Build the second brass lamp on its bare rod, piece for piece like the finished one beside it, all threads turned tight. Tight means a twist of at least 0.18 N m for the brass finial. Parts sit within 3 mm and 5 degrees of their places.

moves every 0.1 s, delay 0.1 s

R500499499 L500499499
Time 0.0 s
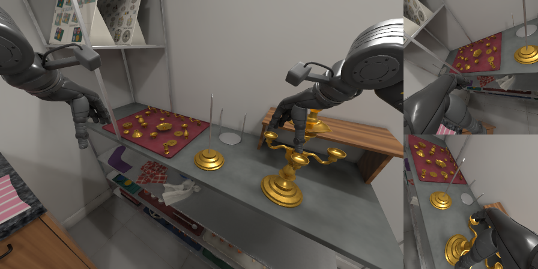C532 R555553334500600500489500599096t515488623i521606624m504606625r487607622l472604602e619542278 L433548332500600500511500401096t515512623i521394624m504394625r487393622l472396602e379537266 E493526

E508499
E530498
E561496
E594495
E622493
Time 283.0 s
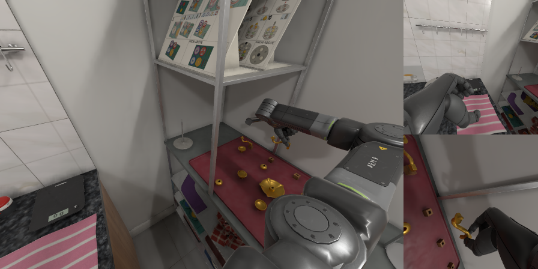C534 R601599382548582469555499583000t515536624i516556625m507545563r489542556l478541551e607551307 L389555222542572556564520426040t515480624i521426625m504426625r488425622l473423609e424551115 E453533

R510472472499480500500
R503472475499480500500
R496471479500481500500
R487472483500481501500e507501467
R480473485500480500500e505504473
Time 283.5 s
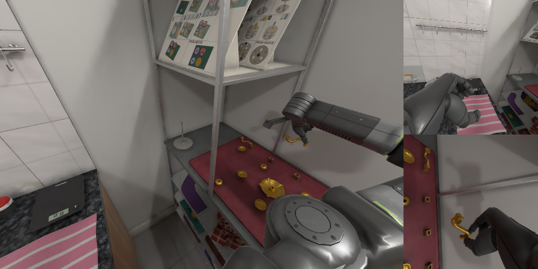C534 R603584369556582488522499598000t515536624i516556625m507545563r489542556l478541551e614548284 L389555222542572556564520426040t515480624i521426625m504426625r488425622l473423609e423551116 E453533

R473473488500480500500
R468473491499481500500
R465473492499481500500
R463473493500481501500
R463473493500480501500
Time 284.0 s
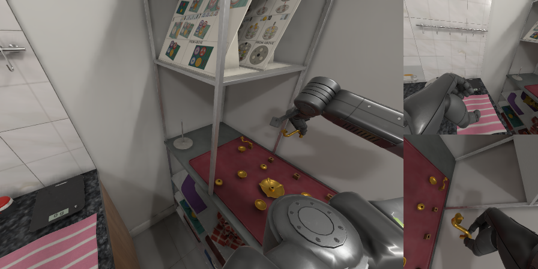C534 R588570364557582509486499599000t515536624i516556625m507545563r489542556l478541551e614548280 L388555222542572556564520426040t515480624i521426625m504426625r488425622l473423609e423551115 E453533

R463474492499480500500
R463474493499481500500e499502512
R463473493500481501500e498504516
R463473494500480501500
R464473494499480500500
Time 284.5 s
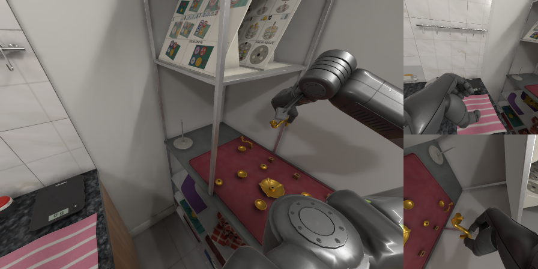C534 R568556360550582529451499587000t515536624i516556625m507545563r489542556l478541551e613548287 L389555222542572556564520426040t515480624i521426625m504426625r488425622l473423609e423551115 E453533

R467476494499482500500
R471479495499484501500
R479484496499489501500
R486489498500493500500
R493495500500496500500
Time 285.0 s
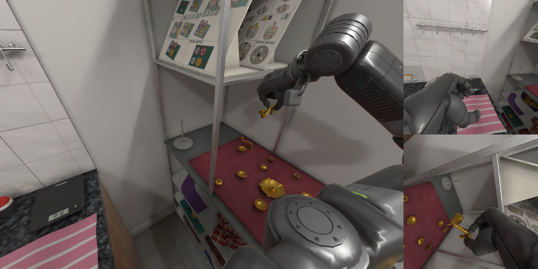C534 R554545358540582541429499570000t515536624i516556625m507545563r489542556l478541551e611547297 L389555222542572556564520426040t515480624i521426625m504426625r488425622l473423609e424551115 E453533

hold
hold
hold
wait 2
R499500502
hold
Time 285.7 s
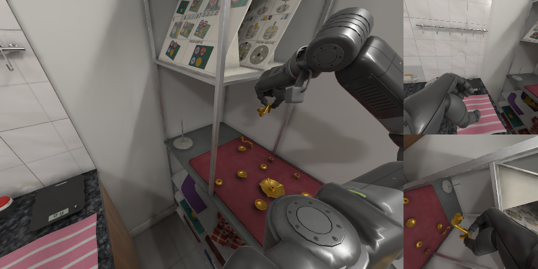C534 R553545358539582542427499569000t515536624i516556625m507545563r489542556l478541551e611547297 L389555222542572556564520426040t515480624i521426625m504426625r488425622l473423609e424551115 E453533

hold
hold
B500503500
B500513500
B501526500
B502538500
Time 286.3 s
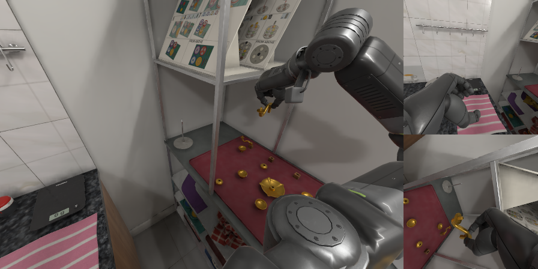C534 R553545358538582541427499569000t515536624i516556625m507545563r489542556l478541551e607547294 L388555221542572555564520426040t515480624i521426625m504426625r488425622l473423609e421551112 E453533

B502548500
B502554500
B502556500
B502554500
B502547500
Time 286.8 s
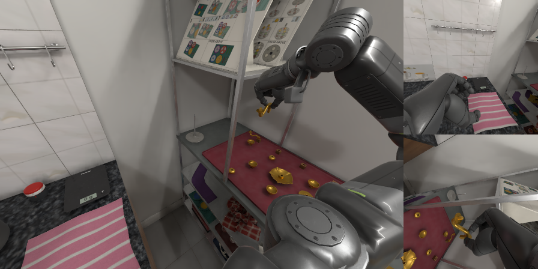C534 R553544358539582542427499569000t515536624i516556625m507545563r489542556l478541551e609547296 L389555222543571556564520426040t515480624i521426625m504426625r488425622l473423609e422551114 E453533

B501539501
B501527501
B501515500
B500504497
B500499493
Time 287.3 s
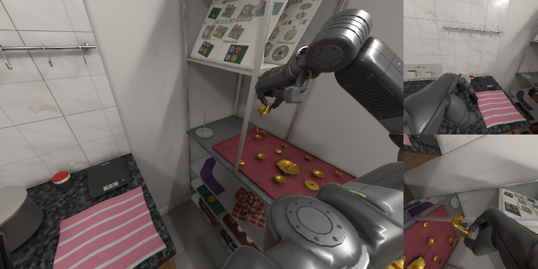C534 R554544359539582542427499569000t515536624i516556625m507545563r489542556l478541551e612547298 L389555222543571556564520426040t515480624i521426625m504426625r488425622l473423609e425551117 E453533

B500499486
B500500478
B500500471
B500500464
B500500457
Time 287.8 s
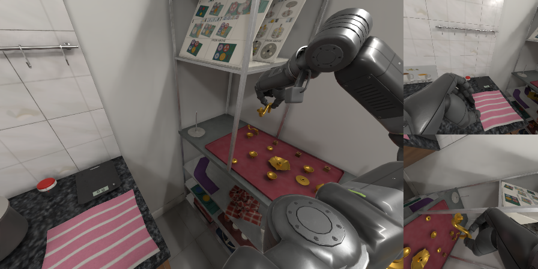C534 R553545358539582542427499569000t515536624i516556625m507545563r489542556l478541551e612547296 L389555222542571556564520426040t515480624i521426625m504426625r488425622l473423609e422551117 E453533

B500500451
B500500446
B500500440
B500500435
R498499500 B500500431
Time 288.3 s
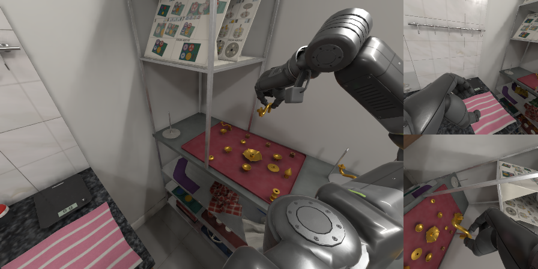C534 R553545358539582542427499569000t515536624i516556625m507545563r489542556l478541551e612547294 L389555222542572556564520426040t515480624i521426625m504426625r488425622l473423609e421551117 E453533

B500500427
B500500423
B500500420
B500500419
B500500418
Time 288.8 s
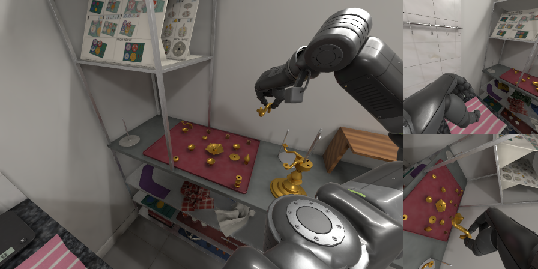C534 R553545358539582542427499569000t515536624i516556625m507545563r489542556l478541551e613547294 L389555222542572555564520426040t515480624i521426625m504426625r488425622l473423609e420551118 E453533

B500500416
Rt505529487r500501500 B500500416
B500500417
B500500418
B500500419
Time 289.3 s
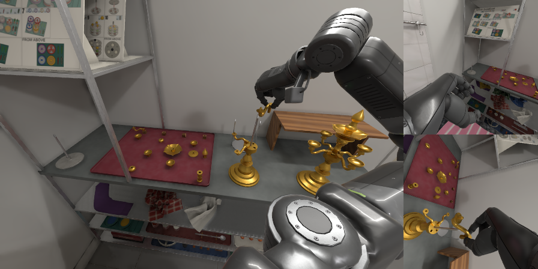C534 R553545358539582542427499569000t516536624i516556625m507545563r490543556l478541551e613547294 L389555222542572555564520426040t515480624i521426625m504426625r488425622l473423609e420551118 E453533

B500500423
B500500425
B500500429
B500500433
B500500438
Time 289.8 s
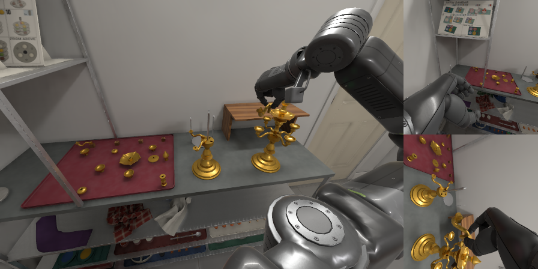C534 R553545358539582542427499569000t516536624i516556625m507545563r490543556l478541551e612547295 L389555222542572555564520426040t515480624i521426625m504426625r488425622l473423609e421551117 E453533

B500500443
B500500449
B500500454
B500500460
B500500468
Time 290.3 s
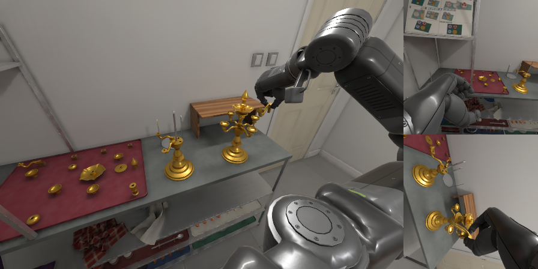C534 R553545358539582542427499569000t516536624i516556625m507545563r490543556l478541551e611547296 L389555222542572555564520426040t515480624i521426625m504426625r488425622l473423609e422551116 E453533

B500500475
B500500482
B500500488
hold
hold
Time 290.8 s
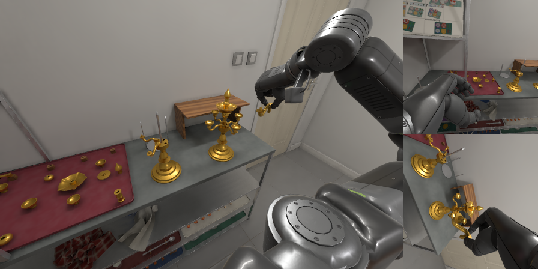C534 R553545358539582542427499569000t516536624i516556625m507545563r490543556l478541551e610547297 L389555222542572555564520426040t515480624i521426625m504426625r488425622l473423609e424551115 E453533

B500500500
R496501501500498500500
R493503502500496500500
R487507503500492500500
R481512505500487500500
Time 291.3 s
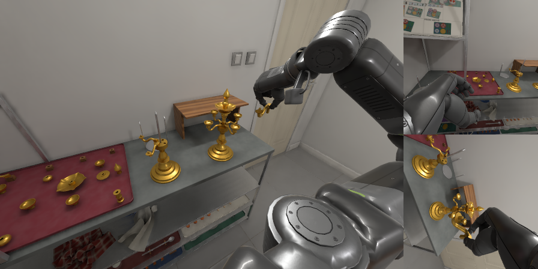C534 R551546358537582544425499566000t516536624i516556625m507545563r490543556l478541551e610548298 L389555222542572556564520426040t515480624i521426625m504426625r488425622l473423609e424551115 E453533

R476515506500483500500
R473516507500482500500
R472517507500481500500
R472518506500481500500
R472518506500480500500
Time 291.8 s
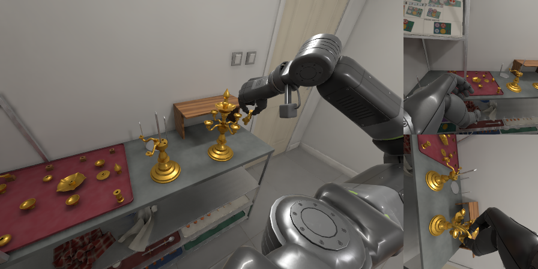C534 R537554362522582553408500539000t516536624i516556625m507545563r490543556l478541551e610552301 L389555222542572556564520426040t515480624i521426625m504426625r488425622l473423609e424551115 E453533

R472517507499481501500
R472517508499481501500
R472517508500481500500
R472518507500481500500
R473518507500481500500
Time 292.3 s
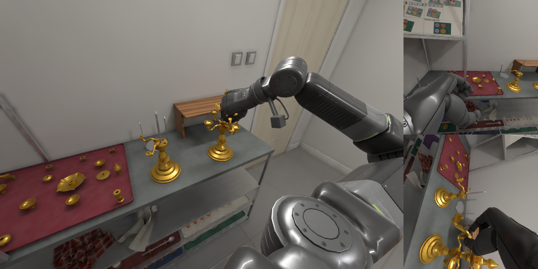C534 R522564365502582557400500504000t516536624i516556625m507545563r490543556l478542551e607554308 L389555222542572556564520426040t515480624i521426625m504426625r488425622l473423609e424551115 E453533

R473517507500481500500
R472517508500480501500
R472517508500480501500
R472517508500481500500
R471515507500481500500
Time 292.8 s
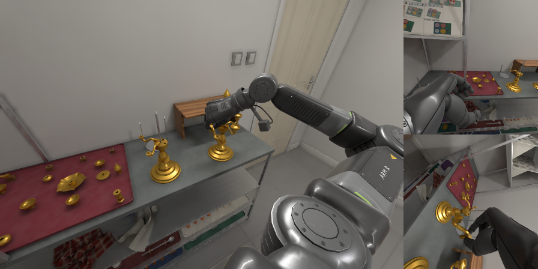C534 R507574369482582554405499469000t516536624i516556625m507545563r490543556l478541551e600555319 L389555222542572556564520426040t515480624i521426625m504426625r488425622l473423609e424551115 E453533

R470511507500481500500
R468508507500481500500
R467506506500481500500
R467505507500481500500
R468505508500481500500
